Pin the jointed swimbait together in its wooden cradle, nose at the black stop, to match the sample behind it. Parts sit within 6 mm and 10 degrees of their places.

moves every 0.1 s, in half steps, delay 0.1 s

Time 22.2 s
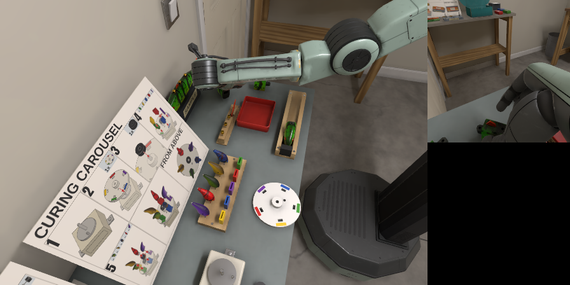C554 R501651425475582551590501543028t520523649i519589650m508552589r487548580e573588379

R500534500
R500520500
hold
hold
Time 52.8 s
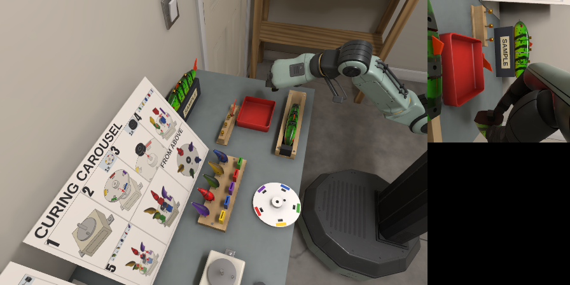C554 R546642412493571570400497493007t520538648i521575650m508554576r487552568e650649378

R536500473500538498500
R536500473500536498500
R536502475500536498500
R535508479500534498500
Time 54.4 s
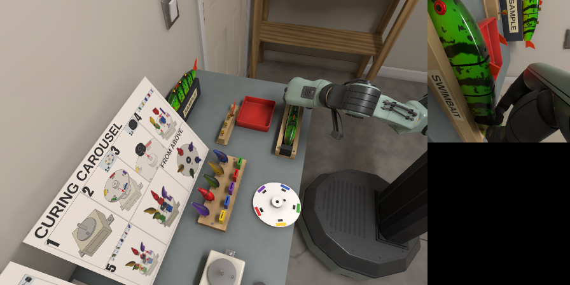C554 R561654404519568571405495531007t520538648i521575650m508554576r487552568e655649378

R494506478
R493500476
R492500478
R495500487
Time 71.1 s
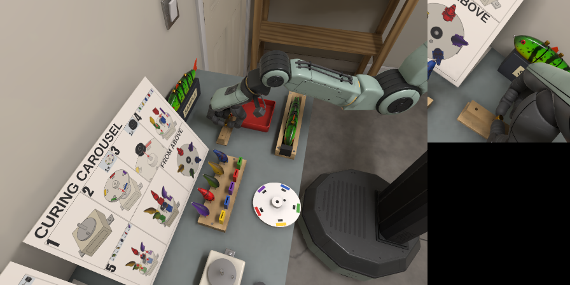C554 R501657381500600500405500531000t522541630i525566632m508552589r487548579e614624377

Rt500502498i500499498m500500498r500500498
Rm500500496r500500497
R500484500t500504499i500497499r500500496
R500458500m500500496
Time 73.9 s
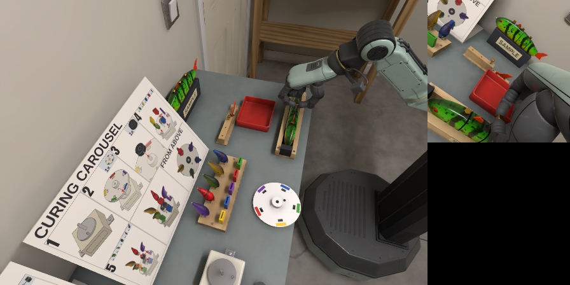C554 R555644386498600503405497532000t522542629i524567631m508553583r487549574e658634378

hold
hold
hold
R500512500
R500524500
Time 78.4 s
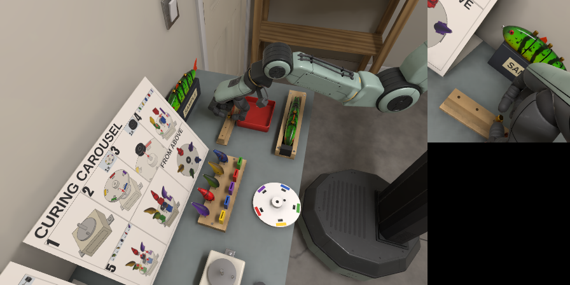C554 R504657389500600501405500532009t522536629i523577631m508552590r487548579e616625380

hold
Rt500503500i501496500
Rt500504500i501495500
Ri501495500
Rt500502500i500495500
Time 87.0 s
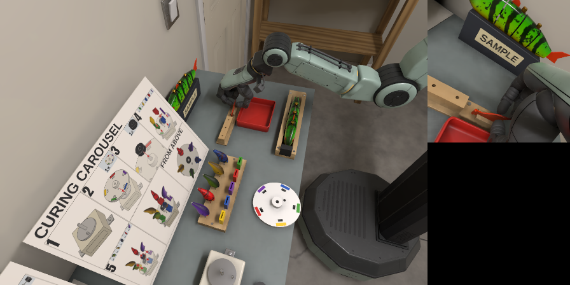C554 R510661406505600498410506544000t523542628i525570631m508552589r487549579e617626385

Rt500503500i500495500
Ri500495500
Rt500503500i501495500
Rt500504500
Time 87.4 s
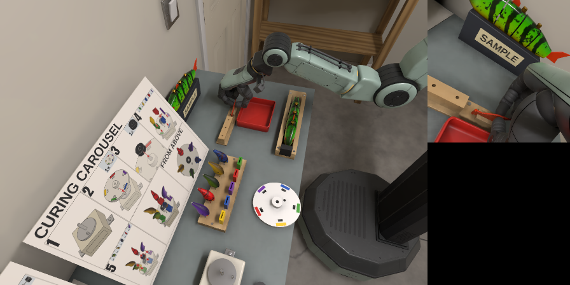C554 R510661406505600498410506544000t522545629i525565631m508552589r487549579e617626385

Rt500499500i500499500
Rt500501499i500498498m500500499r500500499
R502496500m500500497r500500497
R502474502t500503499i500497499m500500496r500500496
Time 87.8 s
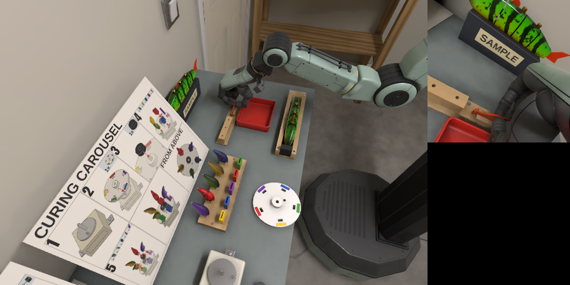C554 R510661406505600498410506544000t522545629i525564631m508552589r487549579e617626385

R505450503m500500496
R527440508502500502500m500500497r500501497
R552444513501500504500m500500497
R580466517501502506500
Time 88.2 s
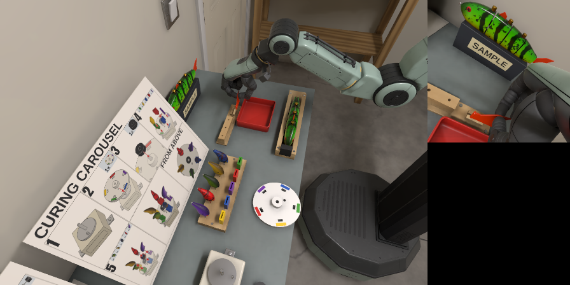C554 R516649408503600499410503544000t522545628i525563631m508552584r487549574e620627385

R598488521503502507500
R606500523502500509500
R603500524502500509500
R604502522504502509500
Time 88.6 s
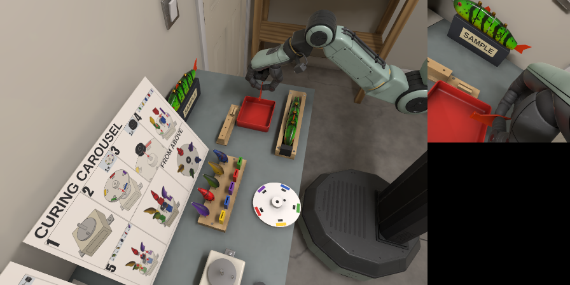C554 R537647412496600500411496545000t522545628i525563631m508552583r487550574e641633383

R604502522504502509500
R602502522502502509500
R594502520503500507500
R572506516503500505500
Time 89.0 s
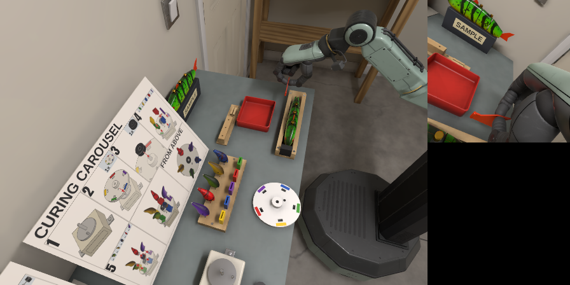C554 R559647417488599503412488545000t522545628i525563631m508552583r487550574e664634375

R549508511
R523508505
hold
hold
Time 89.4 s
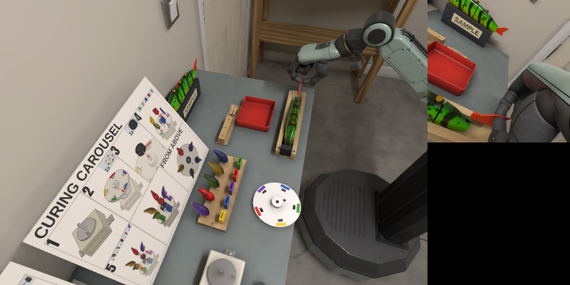C554 R566648418487599504412487545000t522545628i525563631m508552583r487550574e671633371

hold
R500506502498500500500
R499512504496500499500
R500512502496500499500
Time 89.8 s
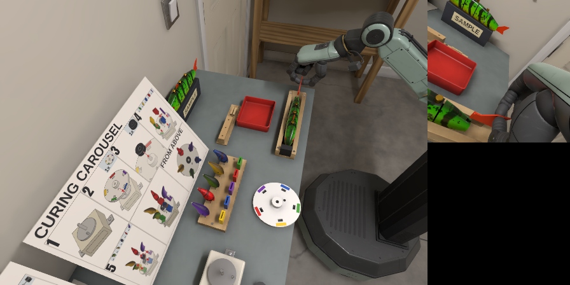C554 R566650419488599502412488546000t522545628i525563631m508552583r487550574e670633371

R500508500
R500508500
R500508500
R500508500
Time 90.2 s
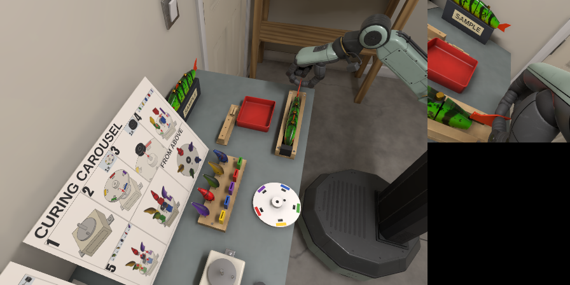C554 R565652419488599501412488546000t522545628i525563631m508552583r487550574e671633371

R500510500
hold
hold
hold
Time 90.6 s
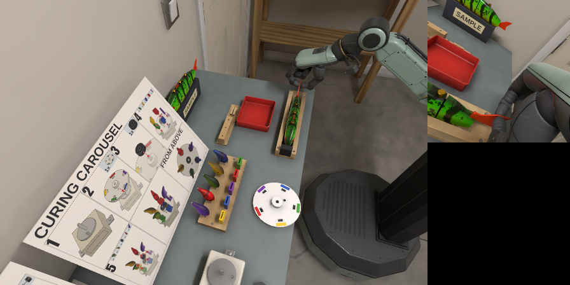C554 R565653419488599501412488546000t522545628i525563631m508552583r487550574e671633371

R502508500
R502518500
R500522498
R500518498
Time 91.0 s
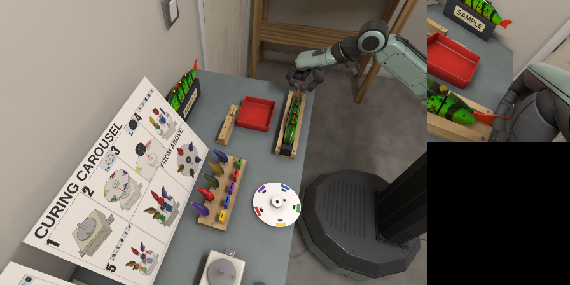C554 R566655419488599501412488546000t522545628i525563631m508552583r487550574e672633370

R500510498
hold
R500500500
hold
Rt501501500
Ri500499500
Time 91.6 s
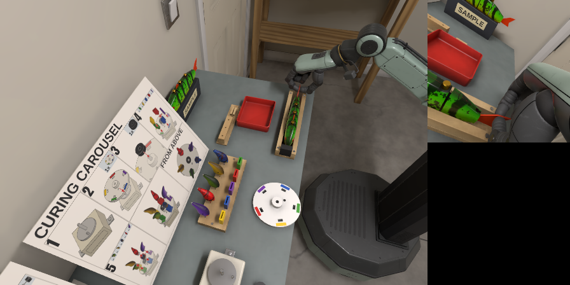C554 R566657418488599501412488546000t522545628i525563631m508552583r487550574e673633370

Rt500499500i500501500
hold
Rt500499500i500501500
Rt500499500i500501500
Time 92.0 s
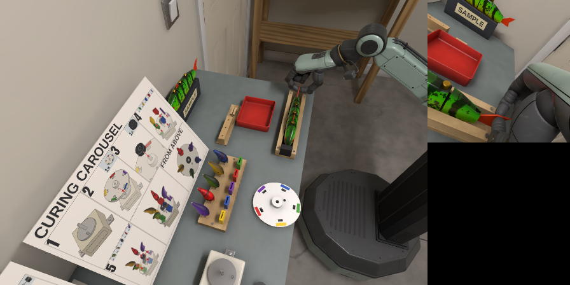C554 R566657418488599501412488546000t522544629i525564631m508552583r487550574e673633370

Rt500497500i500503500
Rt500493500i499508500m500500502r500500502
Rt500491500i498511499m500500504r500499504
Rt500489501i498512499m500500505r500499505
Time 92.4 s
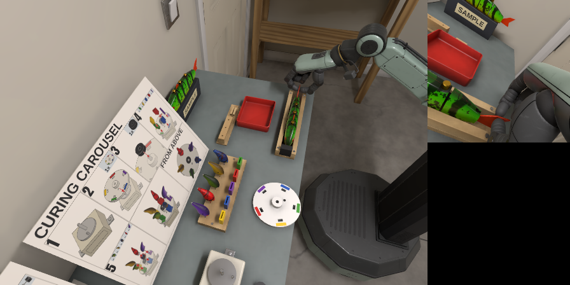C554 R566657418488599501412488546000t522541629i525568631m508552583r487550574e673633370

Rt500489501i499511499m499500504
Rt500490500i499511500m499500503r500500502
Rt499492500i499509500
Rt500496499i499505500
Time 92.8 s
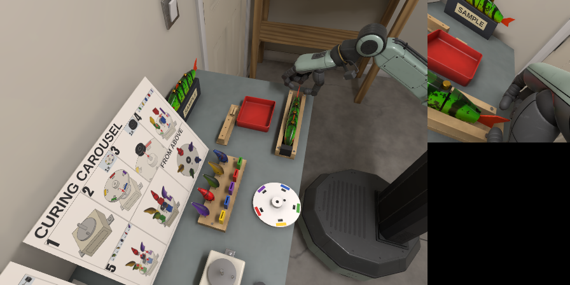C554 R566657418488599501412488546021t522527629i523583630m508552589r487549579e673633370

hold
Rt500501500
R500496500
R500476500
R498454500
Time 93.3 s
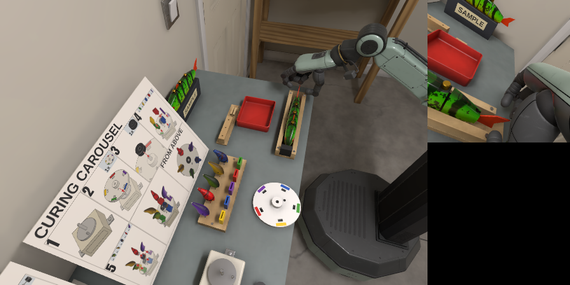C554 R566657418488599501412488546027t522524629i522588630m507552589r487549579e672633370

R493436494
R484426488
R469420481
R460420475
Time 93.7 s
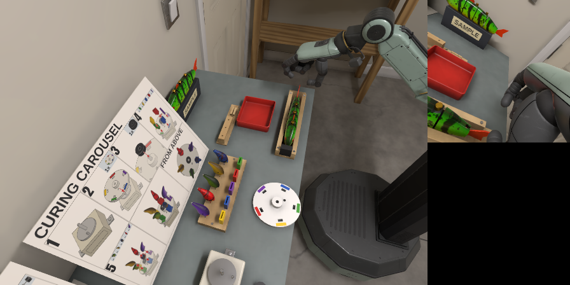C554 R564644417487599502412488546027t522524629i522588630m507552589r487549579e667634373

R457422472
R461428473
R470442479
R479460485
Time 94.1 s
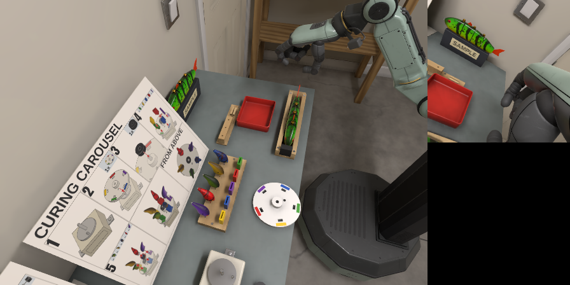C554 R555627411487599502412488546027t522524629i522588630m507552589r487549579e649634381

R489478494
hold
R500500500
hold
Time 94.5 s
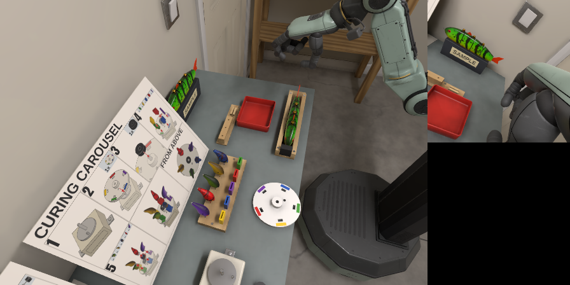C554 R552621410488599502412488546027t522524629i522588630m507552589r487549579e642633383

hold
hold
hold
hold
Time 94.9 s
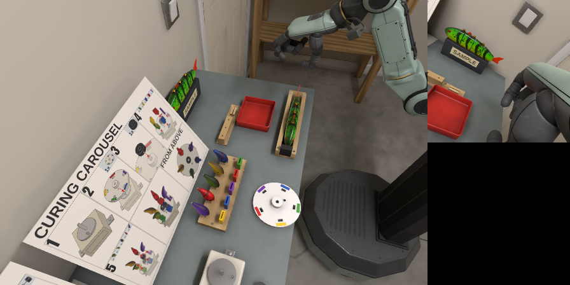C554 R552621410488599502412488546027t522524629i522588630m507552589r487549579e642633383

hold
hold
hold
hold
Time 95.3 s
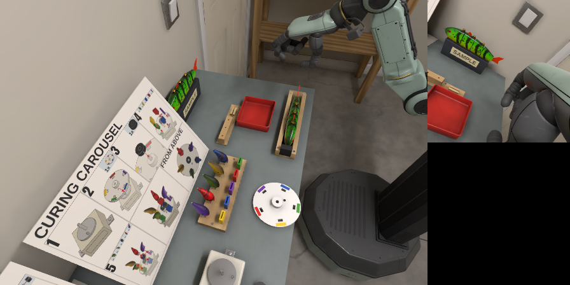C554 R552621410488599501412488546027t522524629i522588630m507552589r487549579e642633383

done
